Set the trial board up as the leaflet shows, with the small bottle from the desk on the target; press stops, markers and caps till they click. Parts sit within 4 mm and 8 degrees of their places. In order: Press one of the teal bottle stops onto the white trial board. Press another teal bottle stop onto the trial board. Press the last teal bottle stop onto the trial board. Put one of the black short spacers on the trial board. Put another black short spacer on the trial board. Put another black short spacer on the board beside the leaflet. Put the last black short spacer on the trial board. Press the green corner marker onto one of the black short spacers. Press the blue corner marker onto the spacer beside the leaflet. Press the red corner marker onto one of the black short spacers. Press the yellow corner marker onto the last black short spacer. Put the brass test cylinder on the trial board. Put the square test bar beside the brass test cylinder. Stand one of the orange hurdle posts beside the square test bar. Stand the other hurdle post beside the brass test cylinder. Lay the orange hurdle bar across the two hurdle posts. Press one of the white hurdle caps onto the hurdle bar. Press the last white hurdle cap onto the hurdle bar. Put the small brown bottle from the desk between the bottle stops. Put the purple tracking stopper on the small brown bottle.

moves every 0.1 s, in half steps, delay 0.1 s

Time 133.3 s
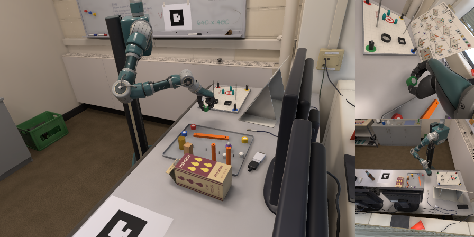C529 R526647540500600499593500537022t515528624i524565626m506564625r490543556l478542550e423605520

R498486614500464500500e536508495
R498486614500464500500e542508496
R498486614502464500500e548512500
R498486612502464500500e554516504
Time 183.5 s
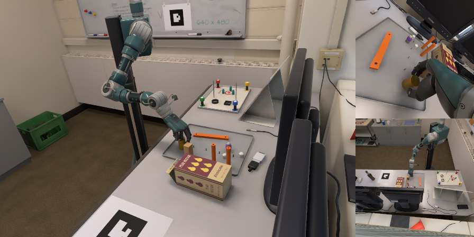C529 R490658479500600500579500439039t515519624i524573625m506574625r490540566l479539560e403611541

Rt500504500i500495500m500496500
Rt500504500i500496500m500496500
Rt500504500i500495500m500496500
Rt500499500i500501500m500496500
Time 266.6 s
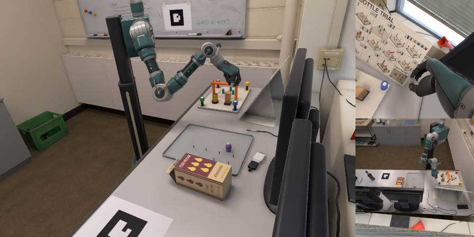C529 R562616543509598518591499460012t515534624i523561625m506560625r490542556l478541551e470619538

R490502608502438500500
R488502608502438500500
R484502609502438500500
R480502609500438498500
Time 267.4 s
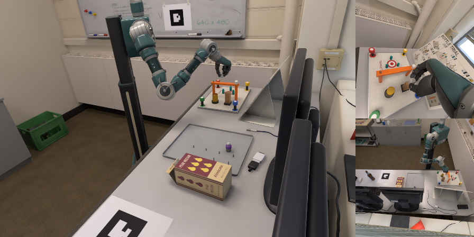C529 R554618585493598518590499543012t515534624i523561625m506560625r490542556l478541551e474619540

R470516605502440500500
R468528597500444500500
R473542583500452498500
R480548555502470498500
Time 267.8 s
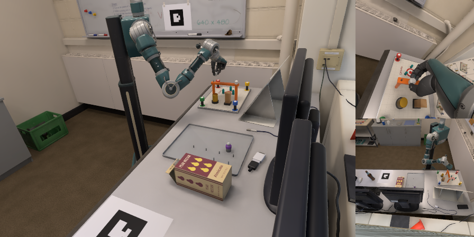C529 R548622605487598513566499575012t515534624i523561625m506560625r490542556l478541551e480619546

R489544528502484500500
R494526508
R498510502
hold
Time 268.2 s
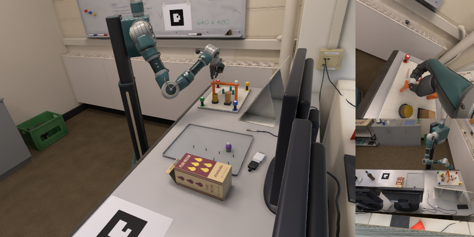C529 R546629610486598513558498582012t515534624i523561625m506560625r490542556l478541551e478621548

hold
hold
hold
R500500502
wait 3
R496502502
R496506502502500498500
R498508502
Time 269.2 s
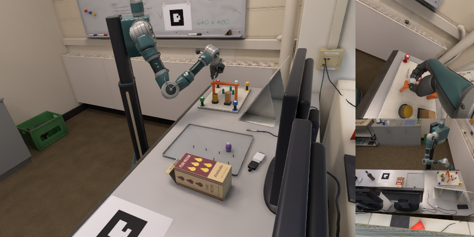C529 R547629610486598513558497581012t515534624i523561625m506560625r490542556l478541551e478621548

R498506500
R498506502
R498508502
R498506502
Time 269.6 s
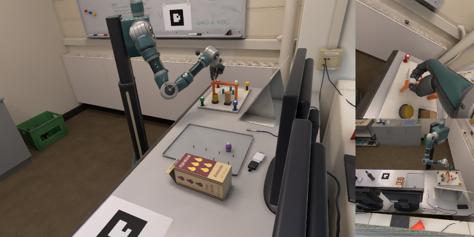C529 R547631610486598514558496581012t515534624i523561625m506560625r490542556l478541551e477621548

hold
hold
hold
R498506502t503522492i498488496m499488495r500501500l500501500
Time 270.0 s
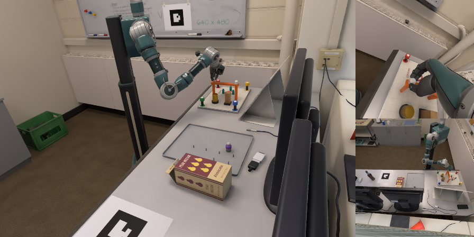C529 R547632610487598514558496581012t515534624i523561625m506560625r490542556l478541551e476621548

R498512502t503524491i498487496m499487494
R498516502e492506506
R498518502i498487495
R498520502
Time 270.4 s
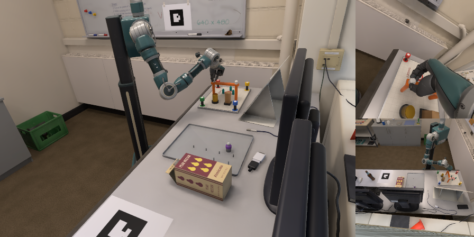C529 R547634610487598514558496581011t515534624i523560625m506559625r490543556l478542551e476622548

R498522500t503525490l500500499
R498524500
R498526500i498489497
hold
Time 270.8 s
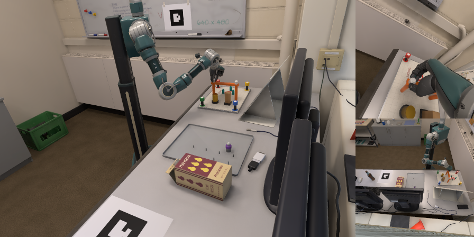C529 R547635610488598515558495581010t516534624i524560624m506559625r490543556l478542551e475622549

R498522500
R498510502
R498500502
R498496502
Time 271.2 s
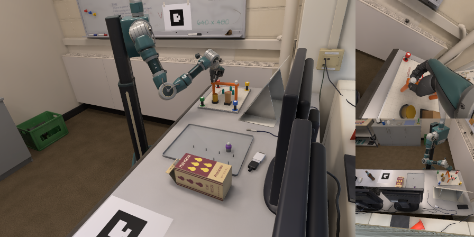C529 R547635610487598515558495581010t517534624i523560625m506559625r490543556l478542551e475622549

R498492502
R498492502
hold
hold
R500496502t500513496i499494498m500494497
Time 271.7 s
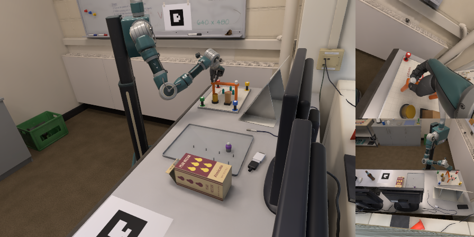C529 R547635610487598514558496581011t517534624i523561626m506559625r490543556l478542551e475622549

R500500502t501500500i500499500m500499500
Rt500499500i500501500m500501500
Rt500499500i500502500m500502500
Rt500499500i500502500m500503500
R498494500t500498500i500503500m500504500
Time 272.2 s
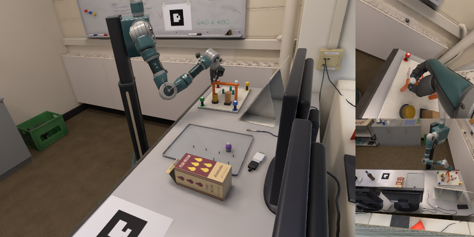C529 R547635610487598514558496581015t517532625i524563626m505560625r490543556l478542551e475622549

R498472498t499492499i500508499m500509500r500499502l501498503
R502446488500504500500t498486499i500512499m500513500r500498506l500499503
R511432462498510498500t498486500i500512500m501513500r500499505l501498506
R520434435498516498500t499491500r500499503e519478473
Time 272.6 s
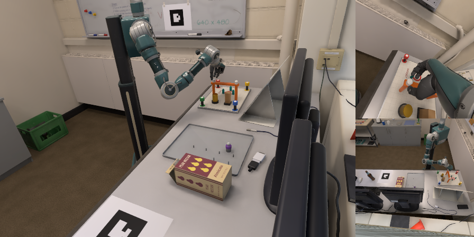C529 R548628608487598514559496580035t516522624i524572625m506572625r490541560l478541553e477621548

R527446411496520498500r500500502l500499502e511478464
R532456399496522498500t500499500r500500502l500500502
R534460393494524498500r500500502
R534462393496526498500r500500502l501499502
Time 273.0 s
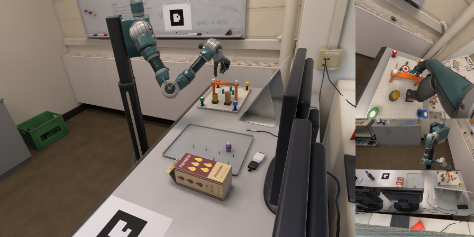C529 R554618590491599514570497572046t515516624i524578626m506577625r490541563l478539557e480617541

R534462393496526498500r500500502l501500502
R534462393494524498500
R534462393494524498500r500499501l500500501e511470466
R534462395494526498500r500499501e511470470
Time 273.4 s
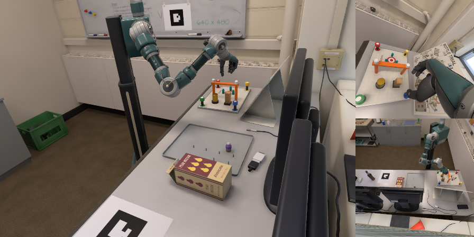C529 R561610568494599512581498559047t515516624i524578626m506577625r490541565l479539559e481610532

R534462395494526498500e513468470
R534460393494526498500
R534462393494524498500
R534462395494524498500
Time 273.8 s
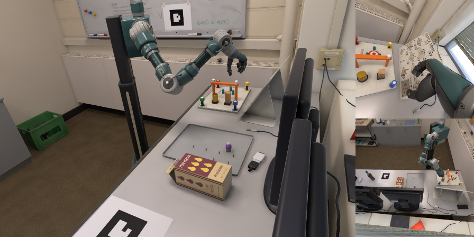C529 R569603547497599510590498543047t515516624i524578626m506577625r490540566l479539560e483604526

R536464395494526498500
R536464393494526498500
R534470391492526500500
R534480391492526500500
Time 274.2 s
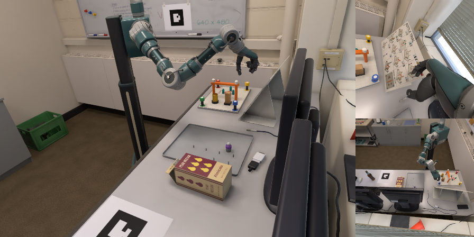C529 R577596525499600507596499527047t515516624i524578626m506577625r490540566l479539560e487595521

R536492391494526500500
R536502391494526498500
R536514391494526500500
R534526393492526500500
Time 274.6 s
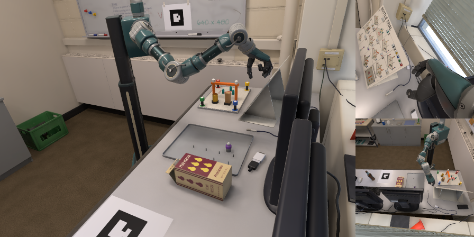C529 R585595503500600504600500510047t515516624i524578626m506577625r490540566l479539560e492586517

R531540405494524500500
R525552423494518500500
R516552455494512500500
R507544478
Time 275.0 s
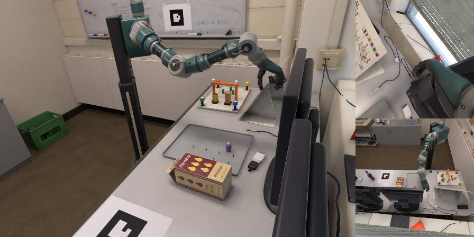C529 R591604484499600501600501495047t515516624i524578626m506577625r490540566l479539560e497580518

R500526496
R498510502
hold
hold
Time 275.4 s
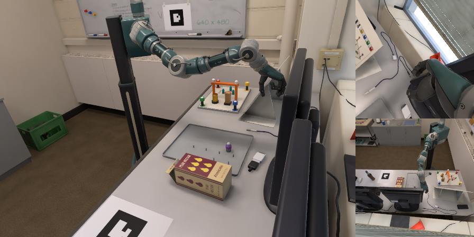C529 R592609483499600499600501494047t515516624i524578626m506577625r490540566l479539560e497580518

hold
hold
hold
hold
R496496504
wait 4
B496499500
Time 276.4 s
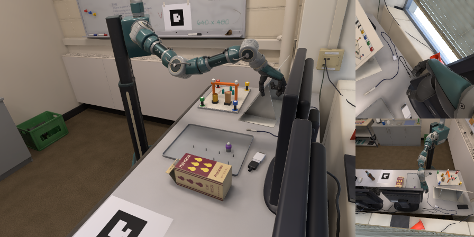C529 R592608483499600499600501494047t515516624i524578626m506577625r490540566l479539560e497581518

B490497500
B481495500
R492496502 B473493500
B466491500
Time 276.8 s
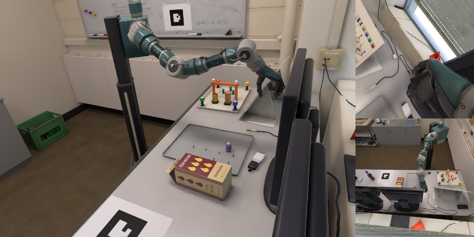C529 R588609481499600499600501494047t515516624i524578626m506577625r490540566l479539560e494581517

B459489500
B453487500
B447485500
B442484500
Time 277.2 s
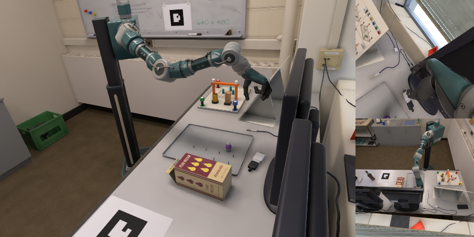C529 R571608476499600499600501494047t515516624i524578626m506577625r490540566l479539560e478581512

B436483500
B432482500
B429481500
B427480499
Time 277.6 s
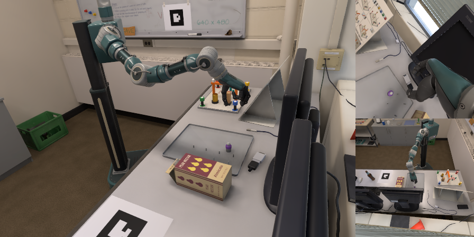C529 R546608467499600499600501494047t515516624i524578626m506577625r490540566l479539560e454581503

B425480500
B425479500
B425479500
B425479500
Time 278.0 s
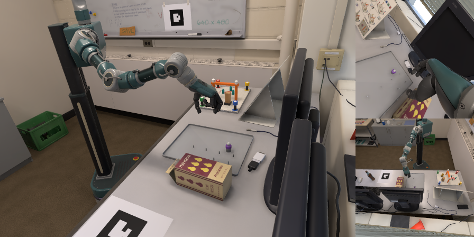C529 R517608456499600499600501494047t515516624i524578626m506577625r490540566l479539560e426581493

B427480500
B429481500
B433482500
B437483500
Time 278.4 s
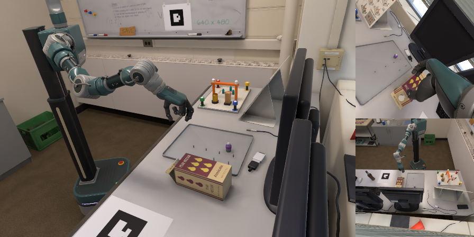C529 R492608447500600499600500494047t515516624i524578626m506577625r490540566l479539560e397581482

B442484500
B447486500
B453488500
B459489500
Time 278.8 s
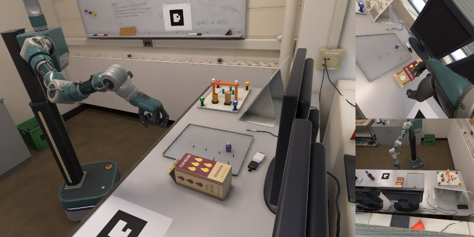C529 R469609439499600499600501494047t515516624i524578626m506577625r490540566l479539560e374581474

B467491500
B474493500
B482495500
B489497500
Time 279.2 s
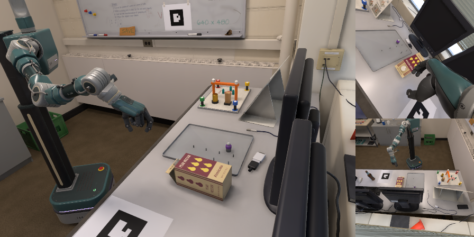C529 R454608433499600499600500494047t515516624i524578626m506577625r490540566l479539560e360581469

hold
B499496500
B499491500
B497485500
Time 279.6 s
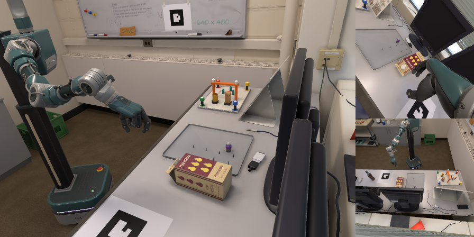C529 R453608433499600499600501494047t515516624i524578626m506577625r490540566l479539560e358581468

B495481500
B493476500
B492472500
B491467500
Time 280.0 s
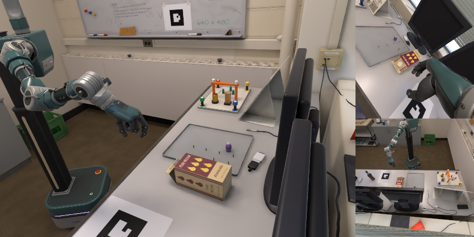C529 R451608424499600499600500494047t515516624i524578626m506577625r490540566l479539560e356581461

B490463500
B489459500
B489457500
B488454500
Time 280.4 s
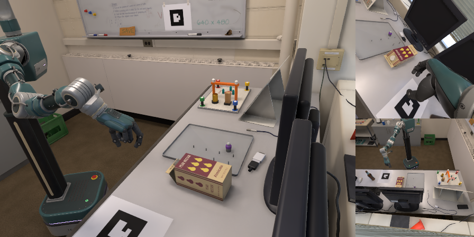C529 R448609409499600499600501494047t515516624i524578626m506577625r490540566l479539560e354581446

B487452500
B487449500
B487448499
B486447500
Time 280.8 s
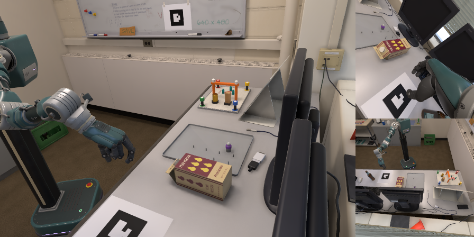C529 R445608389499600499600500494047t515516624i524578626m506577625r490540566l479539560e350581427

B486447500
B486446500
B486447499
B486448500
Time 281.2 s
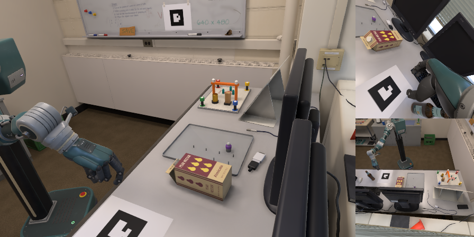C529 R441608367499600499600500494047t515516624i524578626m506577625r490540566l479539560e346581405

B487449500
B488451500
B488454500
B488457500
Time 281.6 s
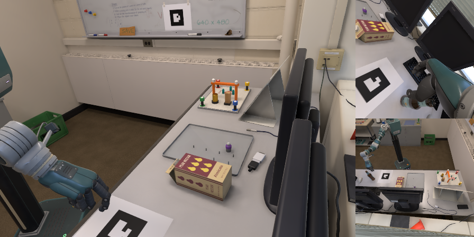C529 R437609347499600499600501494047t515516624i524578626m506577625r490540566l479539560e343581385

B489460500
B491463500
B492467500
B493472500
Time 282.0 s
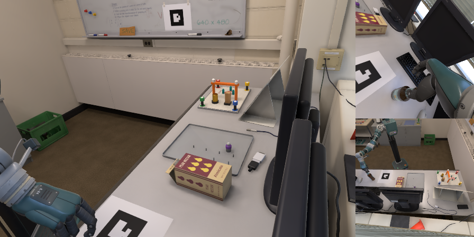C529 R434608331499600499600500494047t515516624i524578626m506577625r490540566l479539560e339581368

B494477500
B495482500
B496486500
B497491500
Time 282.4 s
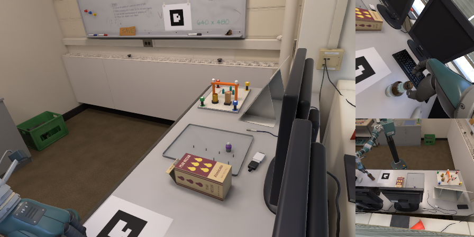C529 R433608322499600499600500494047t515516624i524578626m506577625r490540566l479539560e338581358

hold
hold
hold
hold
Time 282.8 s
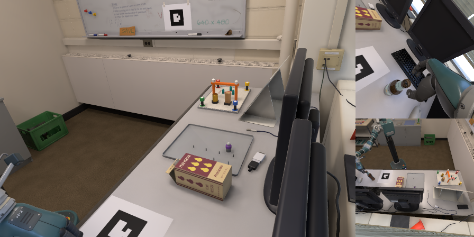C529 R432608320499600499600501494047t515516624i524578626m506577625r490540566l479539560e337581355

hold
hold
hold
hold
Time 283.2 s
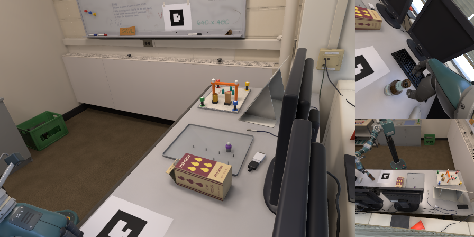C529 R432609320499600499600501494047t515516624i524578626m506577625r490540566l479539560e337581356

R492498510t500503500i500497500m500497500
R487504516t500505500i500494500m500495500
R488522514
R494540508t500504500i500494500m500495500
R498548504t500504500i500494500m500495500
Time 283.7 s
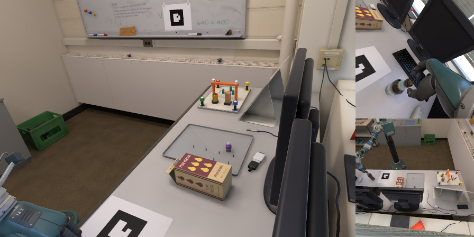C529 R431610322499600499600500494038t515520624i524573626m506573625r490540566l479539560e335583355

R498540502t500504500i500494500m500495500
R498522502t500504500i500494500m500495500
R496510502t500504500i500494500m500495500
Rt500504500i500494500m500495500
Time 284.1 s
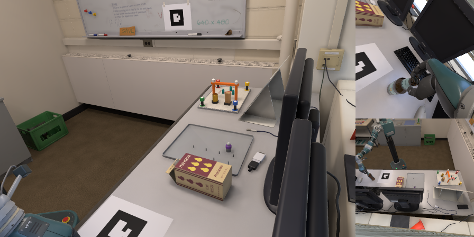C529 R431618322499600499600501494029t515523624i524567626m506568625r490540566l479539560e334586356

Rt500501500i500499499m500495500
Rt500502500i500497499m500499500
Rt500511497i499494498m500497498r500500499l500500499
Rt501519495i498490498m499494497r500500497l501500497
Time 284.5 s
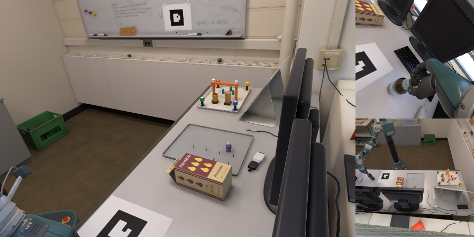C529 R431619322499600499600500494024t515524625i524563625m506563626r490540566l479539560e334586356

Rt501517495
Rt502516496i498490497m500493497r500500497l501501497
Rr500500497l501500497
Ri499489496
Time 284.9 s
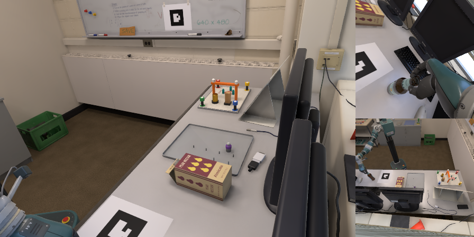C529 R431619322499600499600500494021t515527624i524563626m506563625r491540563l479539557e334586356

Rt502517495r500500497l500500498
Rt502518495m499493497r499500497l500500498
Rm499492497l500500498
Rt502519495i497490497r500501498l500501498
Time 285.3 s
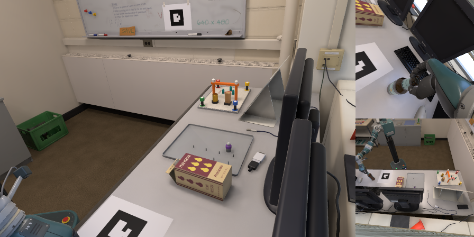C529 R431619322499600499600501494021t515527624i525562625m506563625r490540559l479539553e334586356

R498486504
R500462508t503520494i497489496r500501499
R503440524500498498500t503521494i498488496m500491497r499501499l500501499
R508430546500496498500t503523493i498486495m500490496
